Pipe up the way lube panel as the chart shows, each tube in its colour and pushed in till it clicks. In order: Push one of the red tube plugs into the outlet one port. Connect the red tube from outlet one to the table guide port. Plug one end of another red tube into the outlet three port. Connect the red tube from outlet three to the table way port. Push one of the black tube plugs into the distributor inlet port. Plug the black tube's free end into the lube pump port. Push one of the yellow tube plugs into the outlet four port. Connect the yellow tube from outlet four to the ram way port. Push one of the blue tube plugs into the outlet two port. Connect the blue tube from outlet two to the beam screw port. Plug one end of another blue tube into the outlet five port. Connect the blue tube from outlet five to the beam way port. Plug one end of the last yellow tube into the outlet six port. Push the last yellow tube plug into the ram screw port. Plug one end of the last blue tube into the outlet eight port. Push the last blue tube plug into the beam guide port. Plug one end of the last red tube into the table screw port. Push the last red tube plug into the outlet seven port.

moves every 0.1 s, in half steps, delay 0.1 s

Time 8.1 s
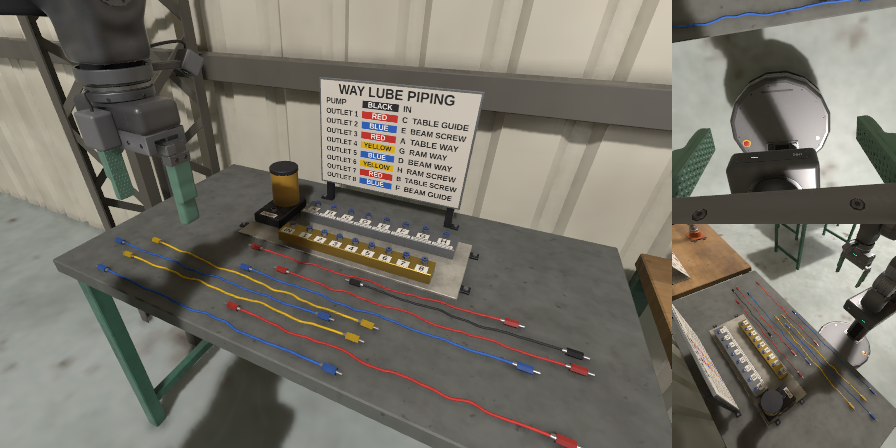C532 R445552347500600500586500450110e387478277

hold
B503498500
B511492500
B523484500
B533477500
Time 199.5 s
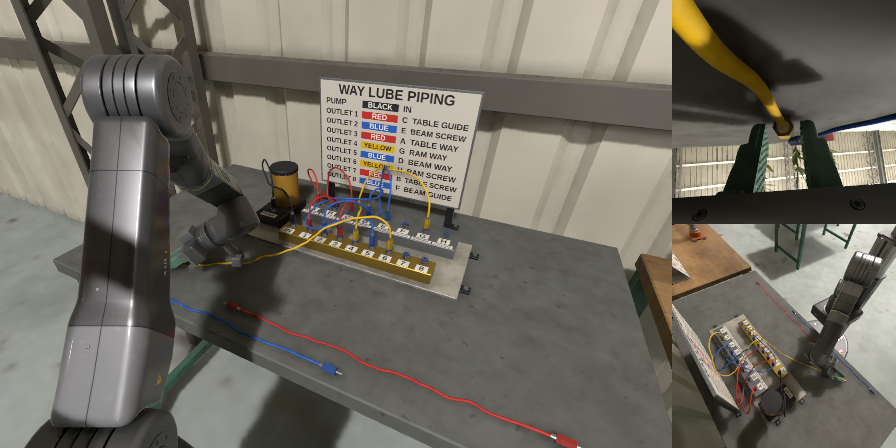C532 R398634424417556501500500400024e439524370

hold
hold
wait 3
R508476497
R517452500501500499500
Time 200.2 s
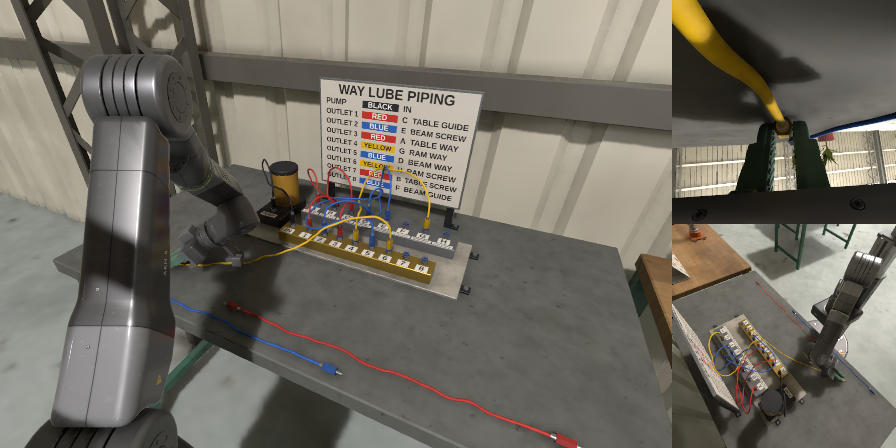C532 R398634424417556501500500400013e439523369

R527426501503496494500
R533412501505492489500
R541406500510490484500
R550408503514486480500
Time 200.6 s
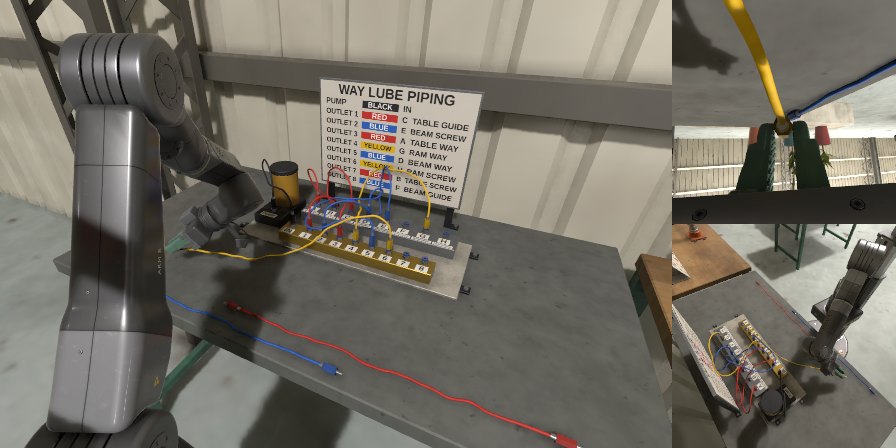C532 R404617424421561499503504400013e440514357

R564418505514486477500
R577432507514486477500
R589450508514486477500
R596464509514484477500
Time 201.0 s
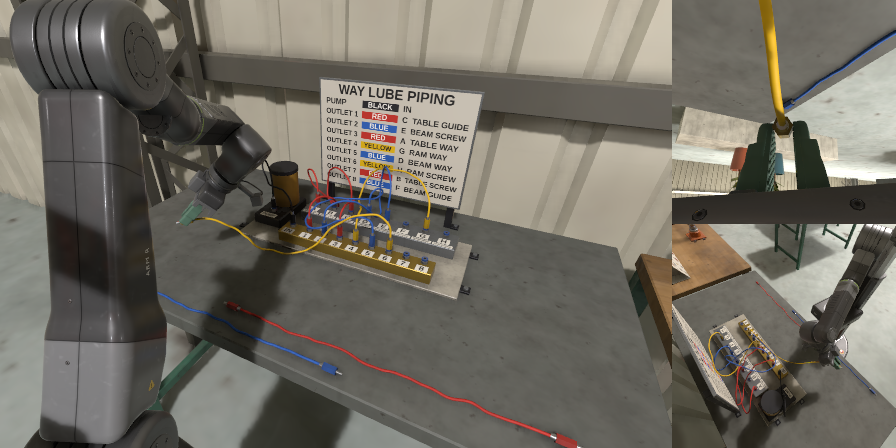C532 R419601426432573499515512402013e442509348

R599478509514484477500
R602488509515486476500
R602492509515486476500
R602492509515486476500
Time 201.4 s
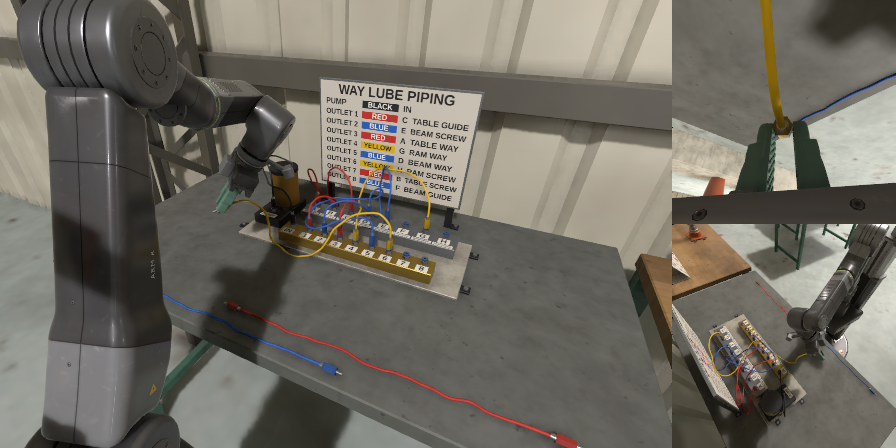C532 R439597428444583500527518405013e445508347

R602494509514486477500
R602494509514484477500
R602496509515484476500
R603494507515486476500
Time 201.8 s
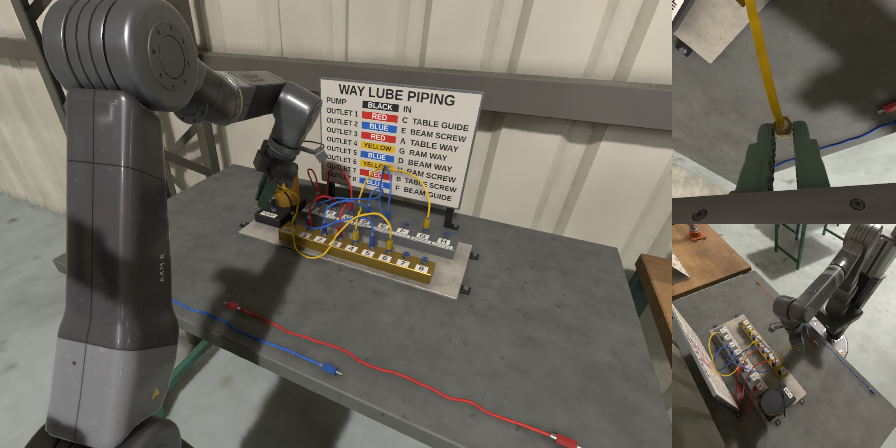C532 R464595430461592504543522412013e451509348

R605494509515486476500
R604494510515486476500
R602494509514486477500
R602492509514486477500
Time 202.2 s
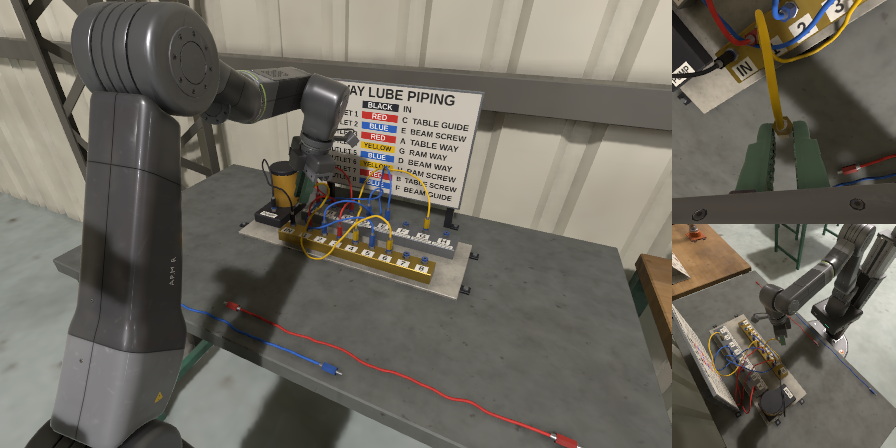C532 R487594433477597511556523420013e457511349

R602494509515486476500
R602494509515486476500
R602492509515486476500
R602492509515486476500
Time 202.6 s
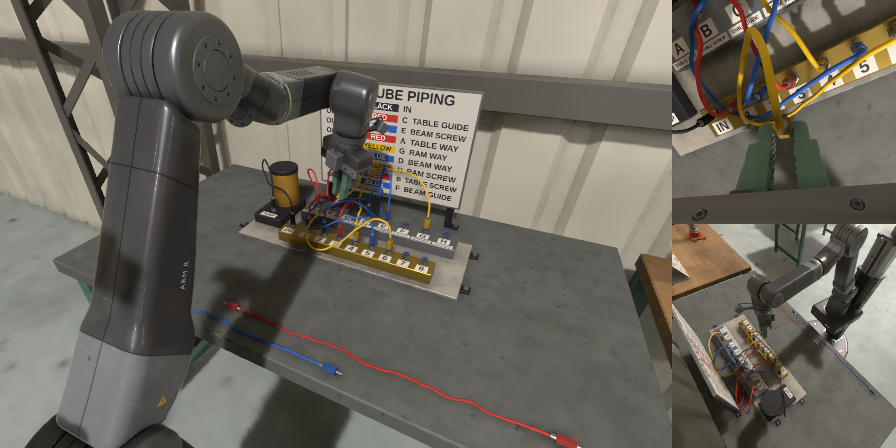C532 R509592435492598519568520429013e463513350

R602494509515486476500
R602494509515486476500
R602492509515486476500
R602492509515486476500
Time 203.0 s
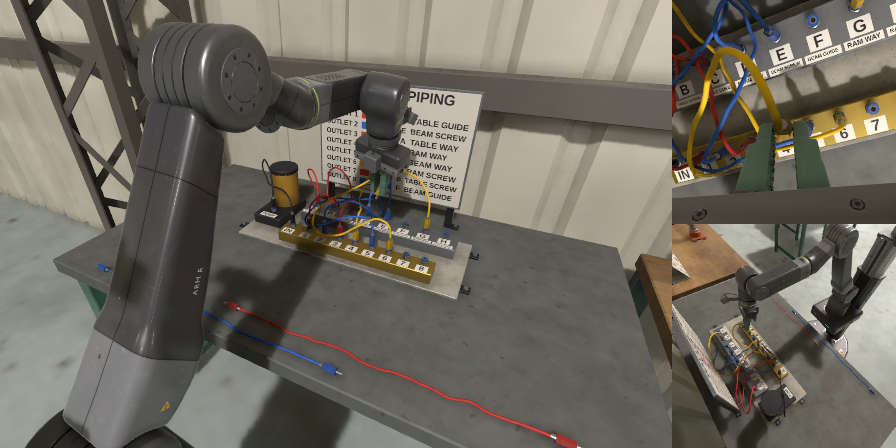C532 R532591437506595530578514439013e470516351

R602494509515486476500
R601500510515486476500
R599512509515486478500
R594528509515488478500
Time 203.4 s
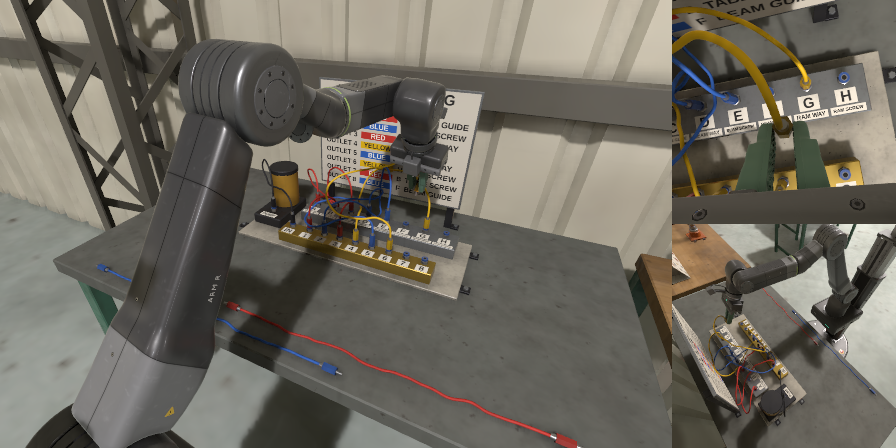C532 R552591439518590539585506448013e476519352

R579554506511490483500
R558572506507494490500
R535582503503498494500
R518576501
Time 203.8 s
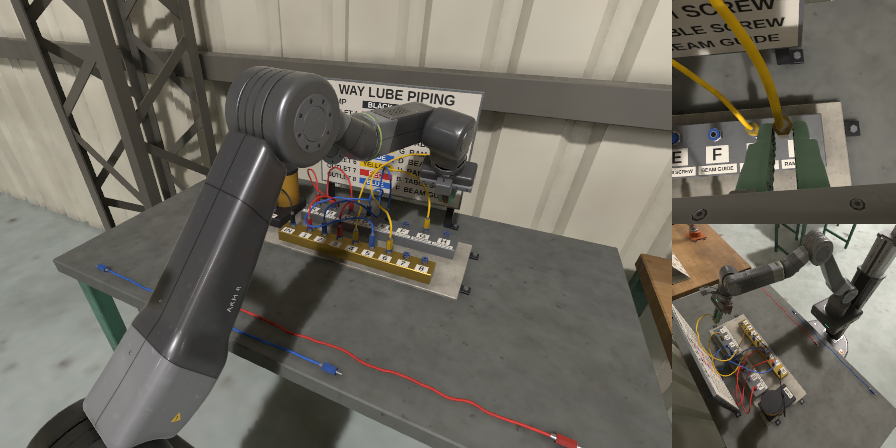C532 R571604441525584548589499455013e488529356

R507560498501500499500
R501542499
R499520499
hold
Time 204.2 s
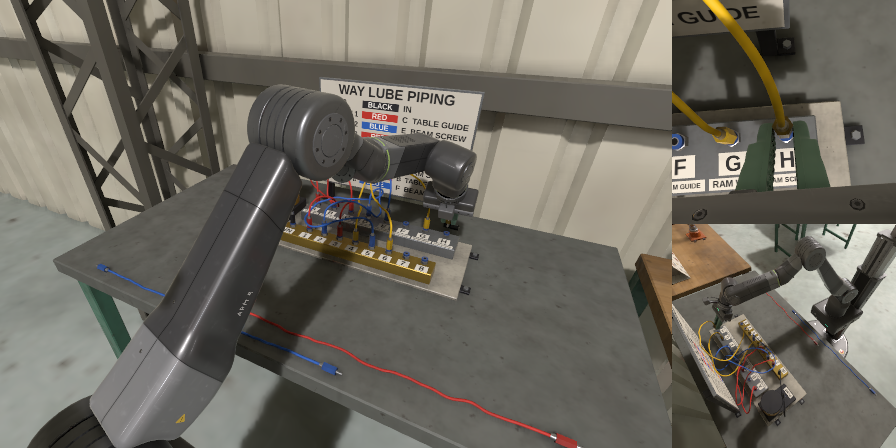C532 R573615441525584548589499455013e490532358

hold
hold
hold
R497498500
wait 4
R499502499
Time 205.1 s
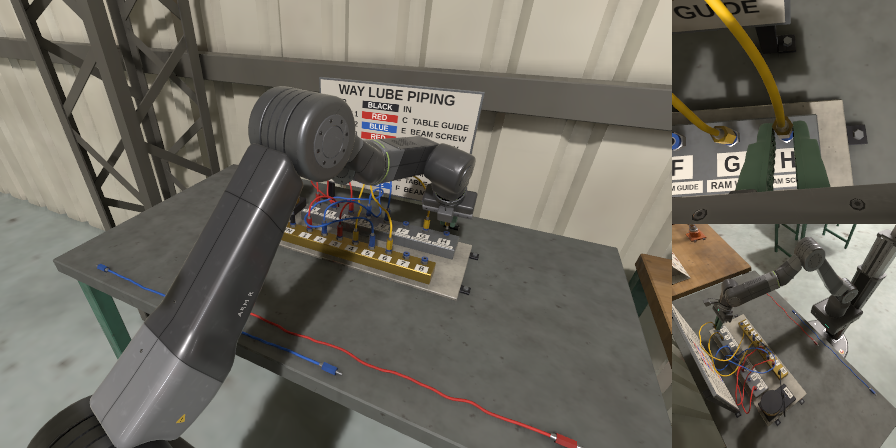C532 R573616441525584548589499455013e490532358

R499508499
R499510499
R499510499
R499508499
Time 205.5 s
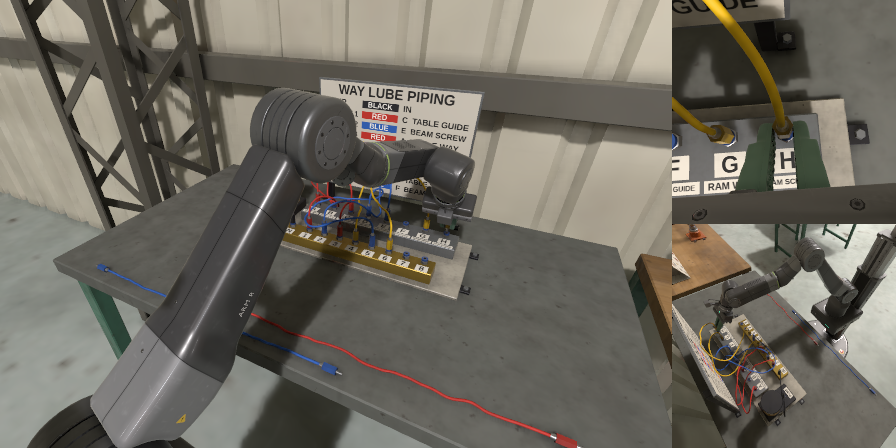C532 R573619441525584548589499455013e491533359

R499508499
R499508499
R497512500
R497514500
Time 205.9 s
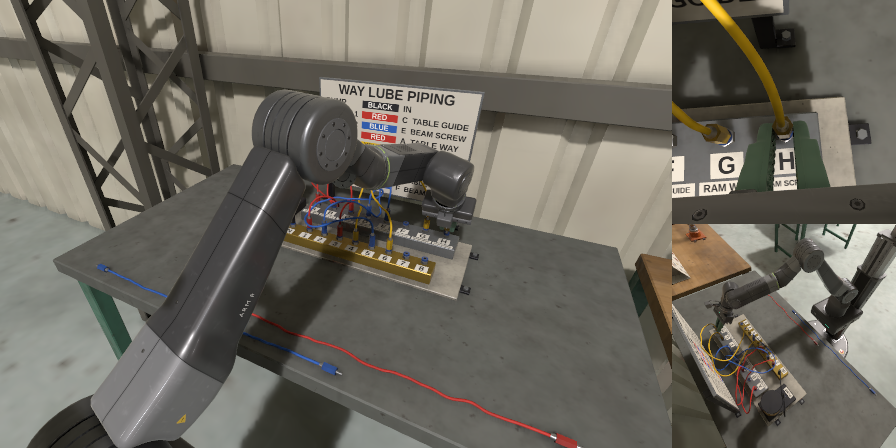C532 R573620441526583549589499455013e491533359

R497516500
R497516500
R497520500
R497524500
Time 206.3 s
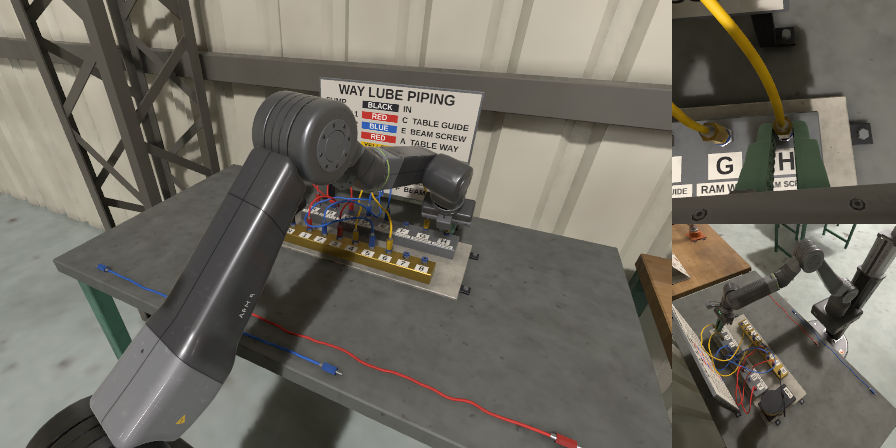C532 R573621441526583549589498455013e491534360

R497528500
R497526500
R499500499499500501500
hold
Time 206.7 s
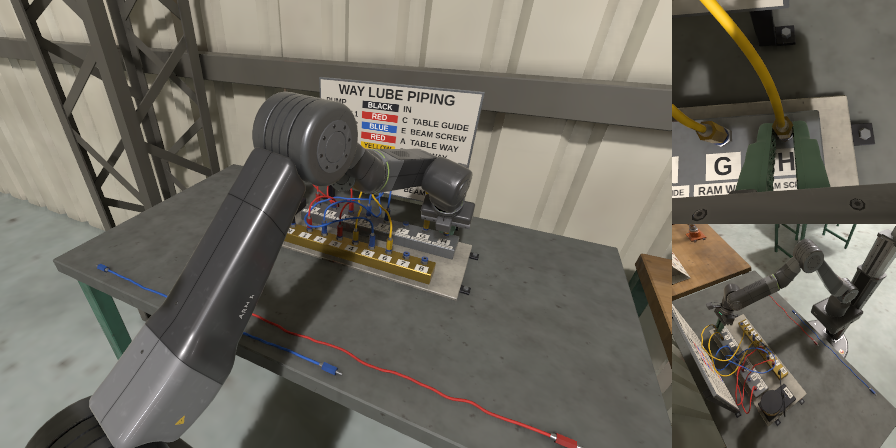C532 R573622441527582550589499455013e491534360

hold
R497500500
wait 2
R497496500499500501500
R497494500
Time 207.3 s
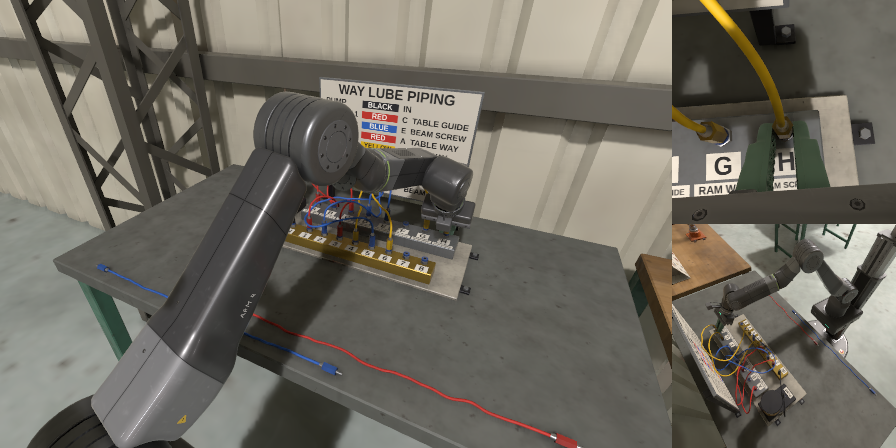C532 R573622441526583549589499455013e491534360

hold
hold
hold
R499498499
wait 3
R497498500500500500511
hold
hold
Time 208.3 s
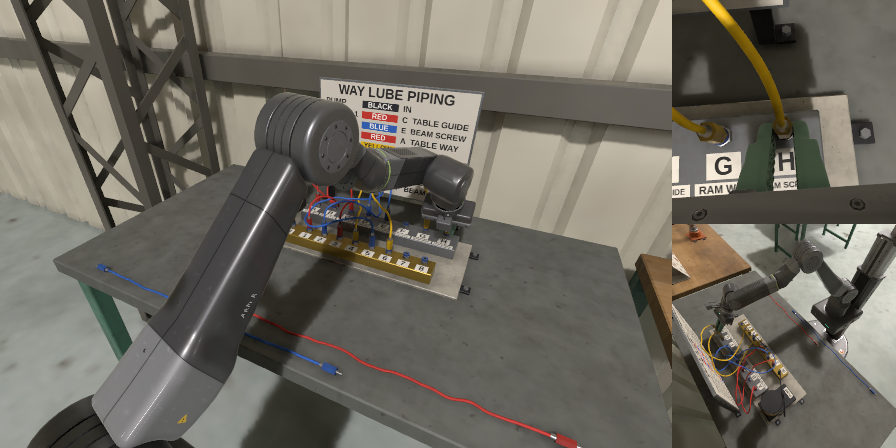C532 R573622441525584548589499455013e491534360

hold
hold
hold
R498494496
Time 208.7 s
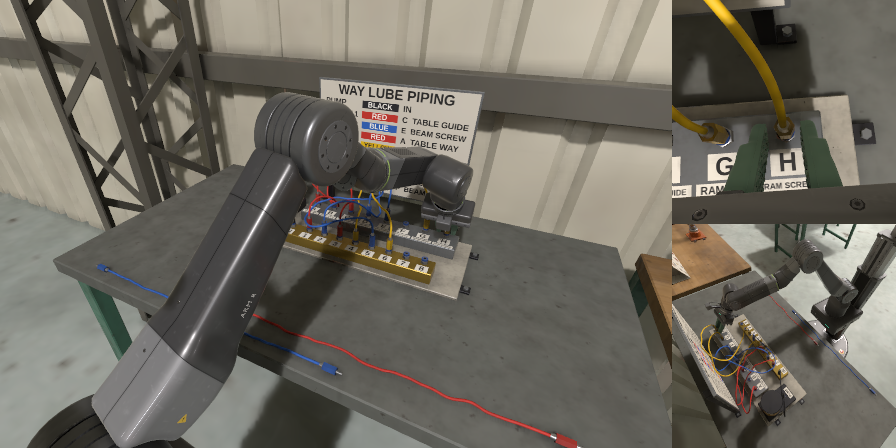C532 R573622441525584548589499455024e491534360

R493470487
R487442479
R488422478499500499500
R491418483496498499500
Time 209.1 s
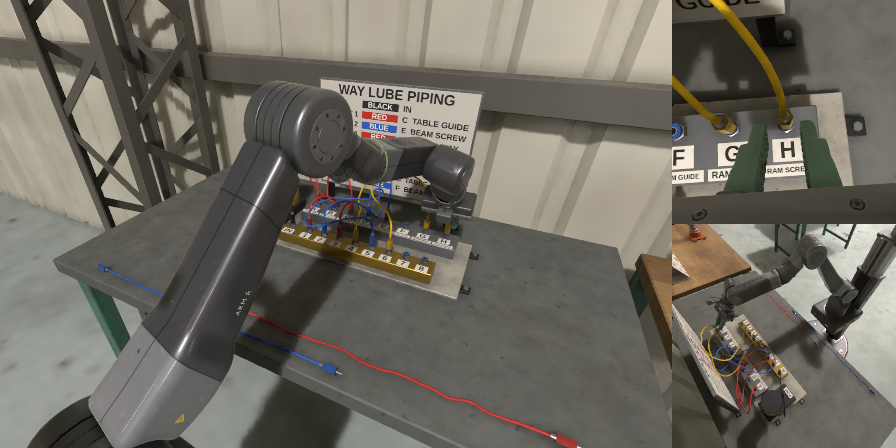C532 R571612438526584548589499455024e488528355

R490420488489492497500
R488422486481486493500
R478430477477482492500
R468444464473480491500
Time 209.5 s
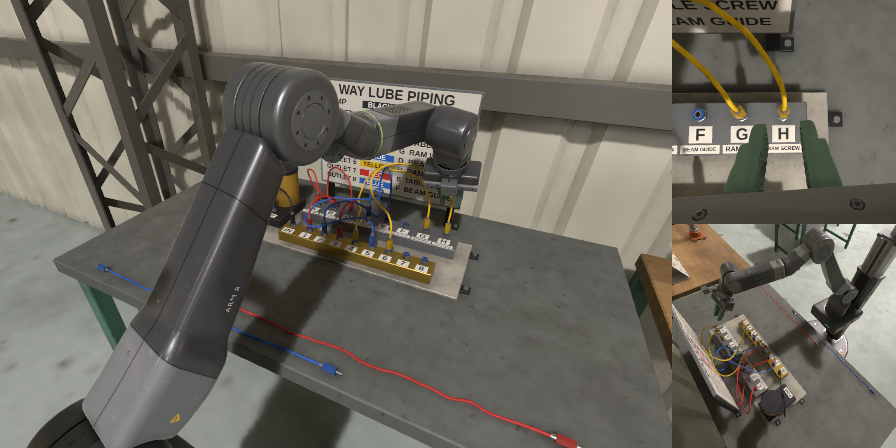C532 R569597435525587542592492462024e485524353

R458460454470478491500
R451476447470478491500
R448488442472480492500
R446496441472480492520
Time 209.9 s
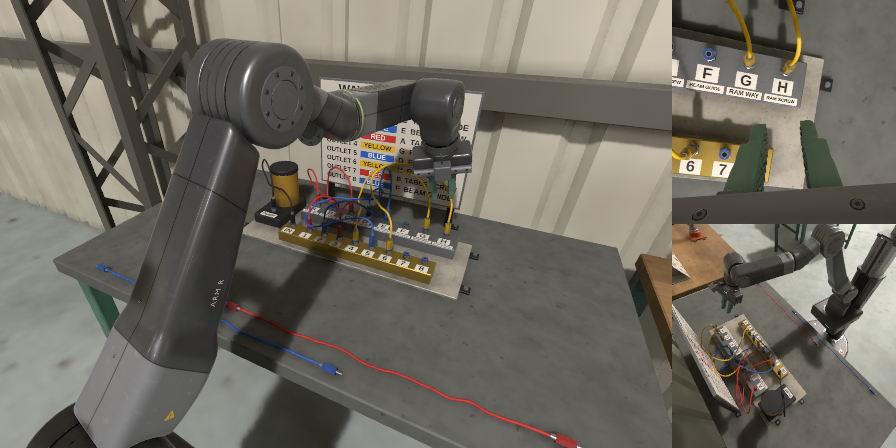C532 R560589425526593526596479481024e478518349

R446502443470478491500
R446504443470478491500
R446506443470480491500
R448506442471480489500
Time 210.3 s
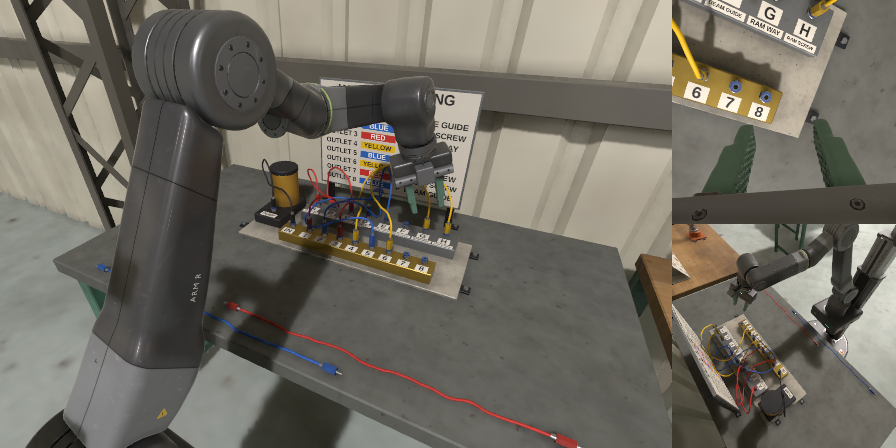C532 R548590412529595510596471502044e469512343

R446510443472478492500
R446510443472478492500
R446512443470480491500
R448514442470480491500
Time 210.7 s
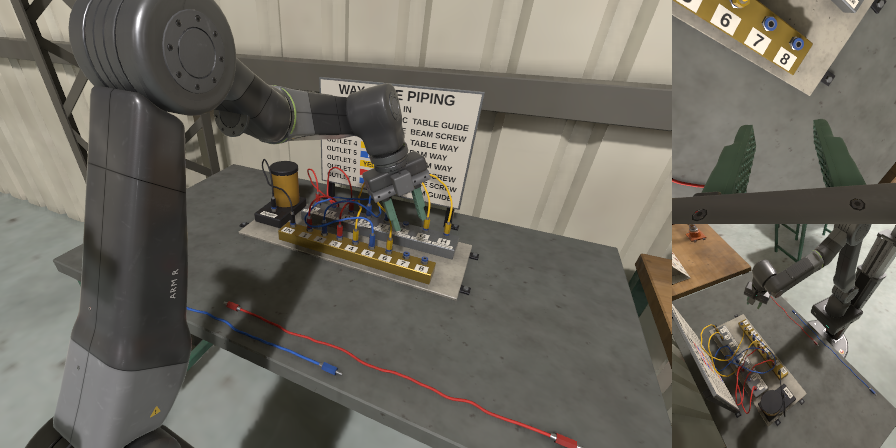C532 R535593399536593493590467527044e459506336

R449516443472480492500
R449514443473480491500
R448516442471478489500
R448516442470478491500
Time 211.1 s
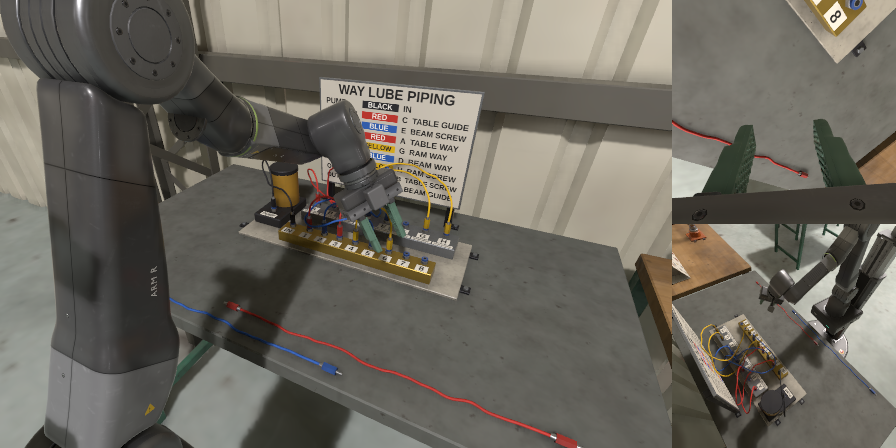C532 R526596388544588481583468545044e454503332

R448516445472480492500
R448516445472480492500
R448516442470480491500
R448518442470480491500
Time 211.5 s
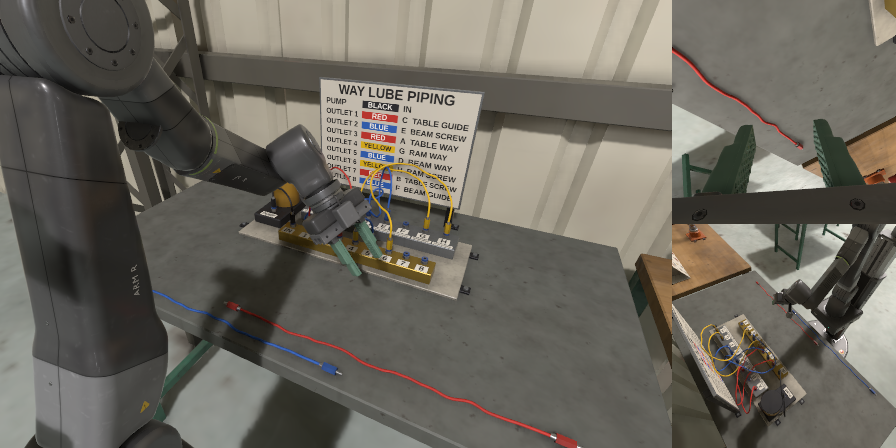C532 R513600374555578469571476566044e447500327

R449520443472480492500
R451524445472480492500
R452530446472478492500
R453534450472478492500
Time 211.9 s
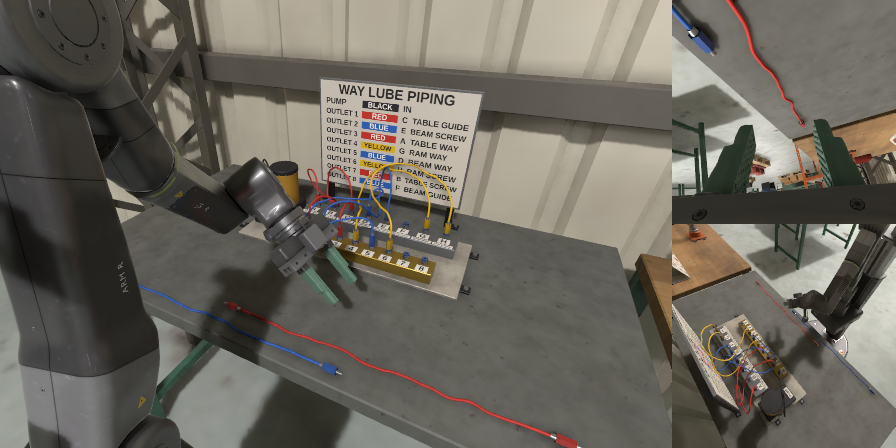C532 R503604364564568464559486579044e443500325

R458542454474482492500
R464550460479484493500
R474548470484490496500
R485538481493496499500
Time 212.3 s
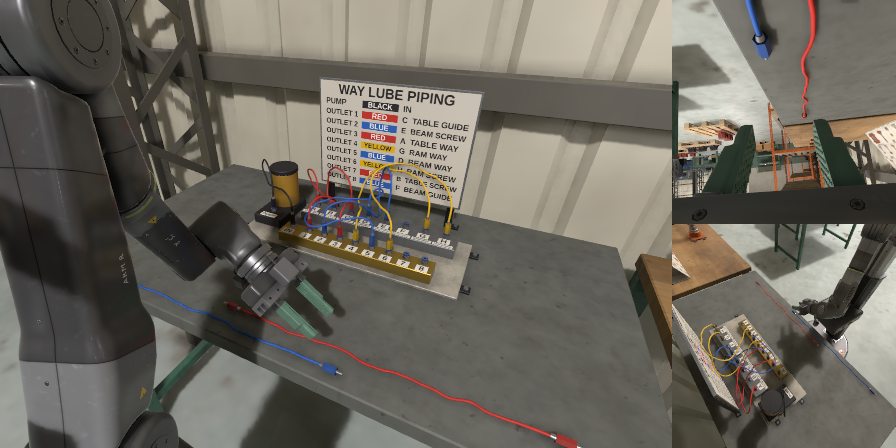C532 R494614354573557462547498588044e440502332

R493522490
hold
hold
hold
hold
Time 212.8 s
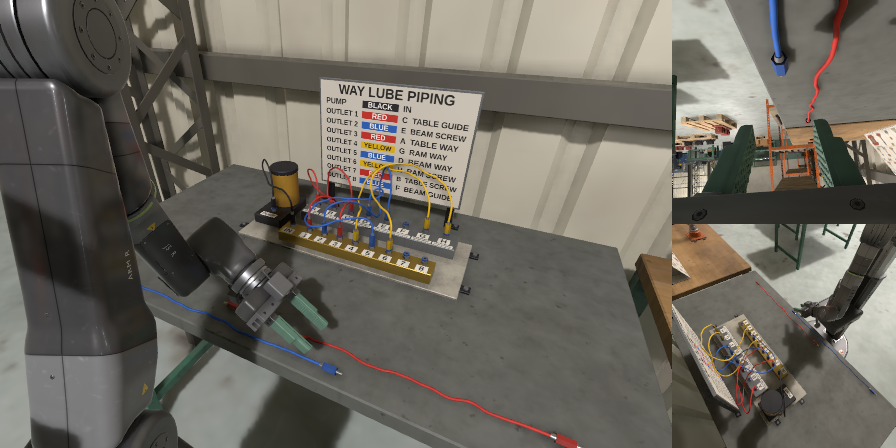C532 R493618353573556462546500589044e439504337

hold
R503502500
hold
hold
hold
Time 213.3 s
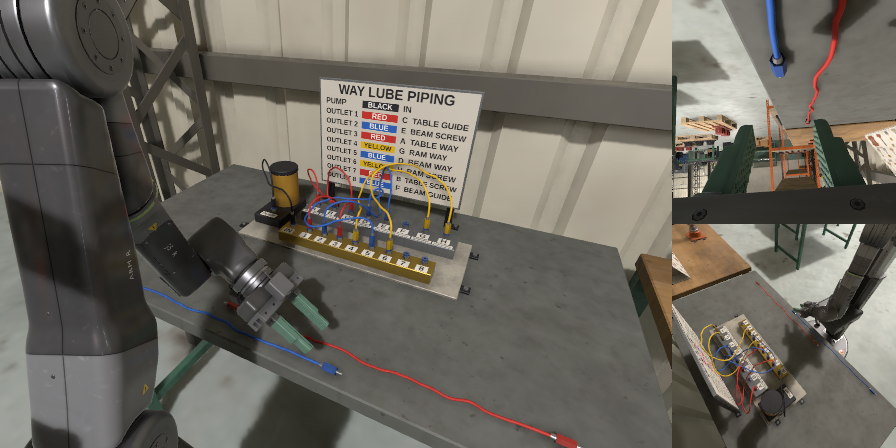C532 R493618353573556462546500589044e439504338

R513520493500500500480
R525544485499498499500
R528556485
R521558487
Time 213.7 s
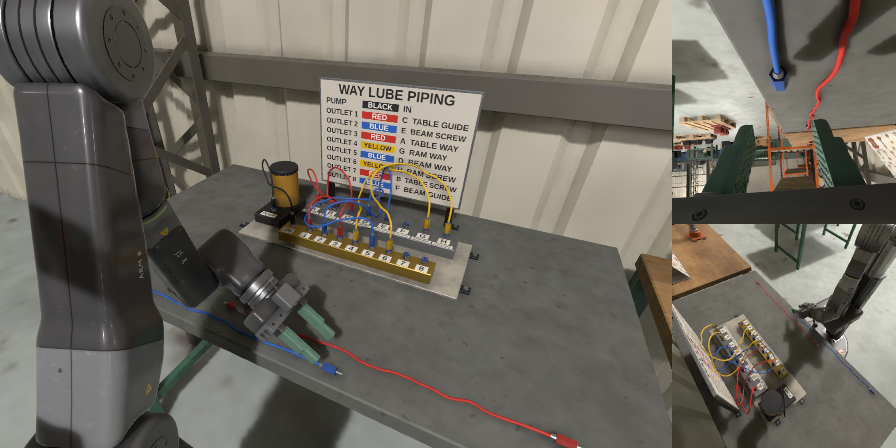C532 R497626351574555462546500589030e443508347

R512548490
R506534494
R501518499
hold
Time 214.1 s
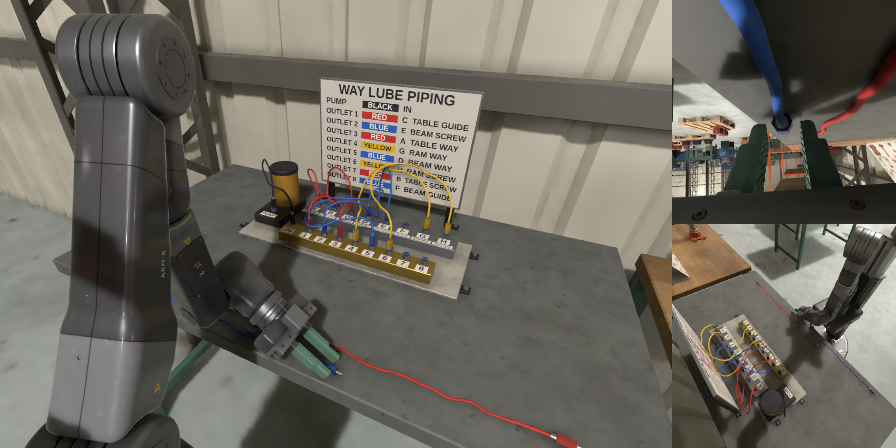C532 R499634349574555462546500589024e446513355

hold
R499498499501500501476
hold
hold
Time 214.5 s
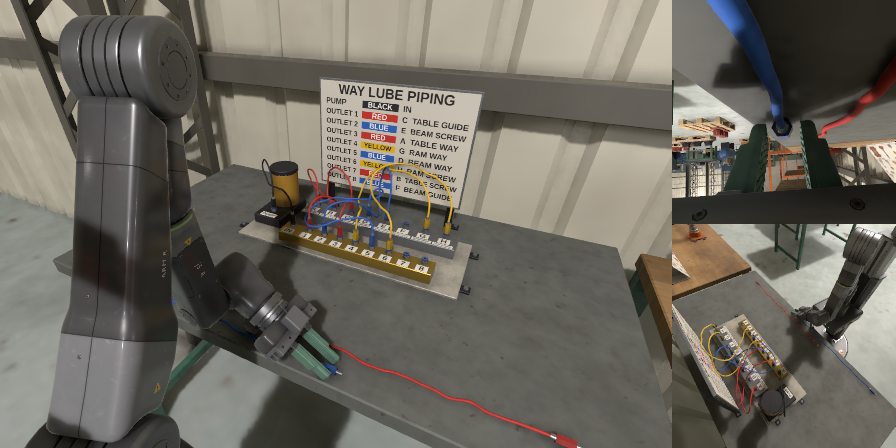C532 R499634350574556462546500589024e446513355

hold
hold
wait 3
R504478504
R507458507
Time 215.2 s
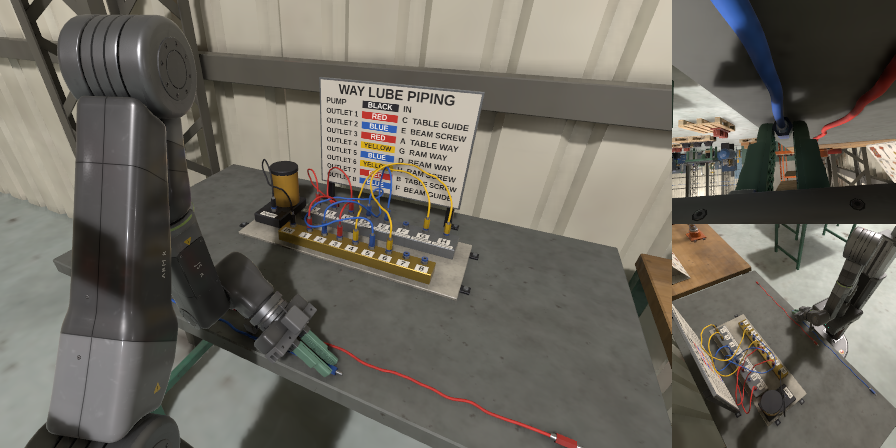C532 R499634350574556462546500589013e446513355

R509450508506504503500
R510450510511510503500
R512450514520516505500
R515454517526520508500
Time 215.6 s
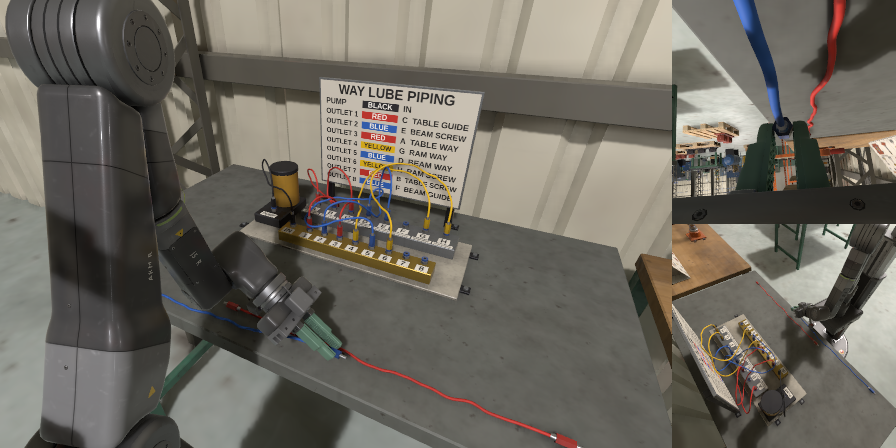C532 R501624352571559462549497587013e445506342

R519458521527520509500
R523460525527520509500
R526464530528522508500
R528470532528522508500
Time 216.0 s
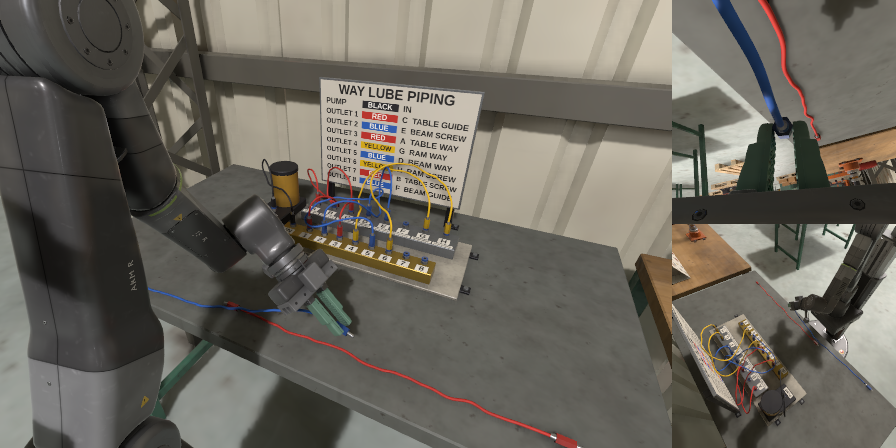C532 R505615357561571465562484577013e445501328

R529476533530522509500
R531480535530520509500
R532484536528520508500
R532488539528522508500
